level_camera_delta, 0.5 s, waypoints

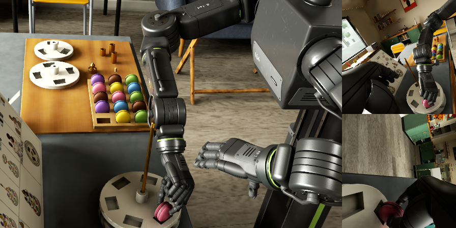R 97 726 697, -34 86 -37, 74 0 -67, 11, tips 13 22 105, 13 55 106, 6 38 55, -8 35 49, -18 34 44. L 174 506 574, -4 93 36, 78 25 -57, 81, tips 13 10 103, 18 -89 104, 3 -90 105, -11 -90 102, -24 -88 86. Base. Camera 804, 8 57 82, 99 -14 0

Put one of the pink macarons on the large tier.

R501511500500499500489t500504499i500495499m500499504r500500501l501499502 L500500500 B500500500
